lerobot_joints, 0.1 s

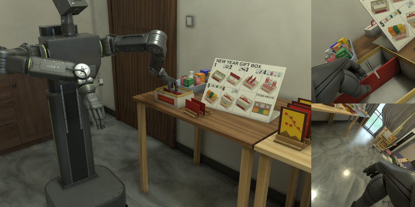R joints 101 35 -108 107 57 -67 83, 555 -90 925, 0 0 -100, 100 0 0, 81, tips 13 -10 103, 18 89 104, 3 90 105, -11 90 102, -24 88 86. L joints 102 20 127 132 164 54 89, 199 565 821, 20 7 -98, 7 -100 -6, 12, tips 12 -27 105, 20 -53 105, 5 -52 105, -8 -34 49, -18 -34 45. Torso joints 668. Base. Camera 1550 -498 1386, -77 53 -35, 57 82 -2
{"right_j1.pos": 100.9, "right_j2.pos": 34.6, "right_j3.pos": -108.0, "right_j4.pos": 107.4, "right_j5.pos": 57.2, "right_j6.pos": -67.5, "right_j7.pos": 83.2, "right_grip.pos": 100, "right_thumb_x.pos": 12.5, "right_thumb_y.pos": -10.4, "right_thumb_z.pos": 103.3, "right_index_x.pos": 17.8, "right_index_y.pos": 89.0, "right_index_z.pos": 104.3, "right_middle_x.pos": 3.3, "right_middle_y.pos": 89.6, "right_middle_z.pos": 105.3, "right_ring_x.pos": -10.5, "right_ring_y.pos": 89.9, "right_ring_z.pos": 102.2, "right_little_x.pos": -23.7, "right_little_y.pos": 87.8, "right_little_z.pos": 85.8, "left_j1.pos": 102.4, "left_j2.pos": 19.8, "left_j3.pos": 126.6, "left_j4.pos": 132.2, "left_j5.pos": 163.7, "left_j6.pos": 54.2, "left_j7.pos": 89.2, "left_grip.pos": 15, "left_thumb_x.pos": 12.4, "left_thumb_y.pos": -27.4, "left_thumb_z.pos": 104.7, "left_index_x.pos": 19.5, "left_index_y.pos": -52.7, "left_index_z.pos": 105.0, "left_middle_x.pos": 5.5, "left_middle_y.pos": -52.2, "left_middle_z.pos": 105.4, "left_ring_x.pos": -7.9, "left_ring_y.pos": -33.7, "left_ring_z.pos": 48.8, "left_little_x.pos": -18.5, "left_little_y.pos": -34.3, "left_little_z.pos": 44.9, "t1.pos": 668.2, "forward.pos": 0.0, "left.pos": 0.0, "turn_left.pos": 0.0}

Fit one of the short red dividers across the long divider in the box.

{"right_j1.pos": 100.9, "right_j2.pos": 34.6, "right_j3.pos": -108.0, "right_j4.pos": 107.4, "right_j5.pos": 57.2, "right_j6.pos": -67.5, "right_j7.pos": 83.2, "right_grip.pos": 100, "right_thumb_x.pos": 12.5, "right_thumb_y.pos": -10.3, "right_thumb_z.pos": 103.3, "right_index_x.pos": 17.8, "right_index_y.pos": 89.0, "right_index_z.pos": 104.3, "right_middle_x.pos": 3.3, "right_middle_y.pos": 89.6, "right_middle_z.pos": 105.3, "right_ring_x.pos": -10.6, "right_ring_y.pos": 89.9, "right_ring_z.pos": 102.2, "right_little_x.pos": -23.7, "right_little_y.pos": 87.8, "right_little_z.pos": 85.8, "left_j1.pos": 103.2, "left_j2.pos": 19.6, "left_j3.pos": 125.9, "left_j4.pos": 132.7, "left_j5.pos": 163.1, "left_j6.pos": 54.4, "left_j7.pos": 89.2, "left_grip.pos": 18, "left_thumb_x.pos": 12.5, "left_thumb_y.pos": -26.2, "left_thumb_z.pos": 104.7, "left_index_x.pos": 19.5, "left_index_y.pos": -53.6, "left_index_z.pos": 105.1, "left_middle_x.pos": 5.4, "left_middle_y.pos": -53.0, "left_middle_z.pos": 105.4, "left_ring_x.pos": -8.0, "left_ring_y.pos": -33.6, "left_ring_z.pos": 52.4, "left_little_x.pos": -17.5, "left_little_y.pos": -32.6, "left_little_z.pos": 48.2, "t1.pos": 668.2, "forward.pos": -0.3, "left.pos": 0.2, "turn_left.pos": 0.0}
